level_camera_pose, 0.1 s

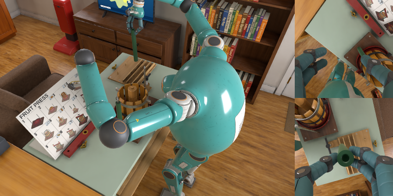R -76 736 1261, -18 97 -17, -75 -2 66, 14, tips 0 -16 144, 12 16 146, -12 14 147. L -225 760 714, -1 100 1, -20 -1 98, 60, tips 0 39 145, 12 -38 147, -12 -38 147. Base. Camera 1129, 0 71 70, 100 0 0
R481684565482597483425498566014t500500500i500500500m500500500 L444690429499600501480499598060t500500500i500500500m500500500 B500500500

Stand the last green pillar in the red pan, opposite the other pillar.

R486676553486596477412499548000t500524488i500480491m500478490 L444690428499600501480499598061t500499500
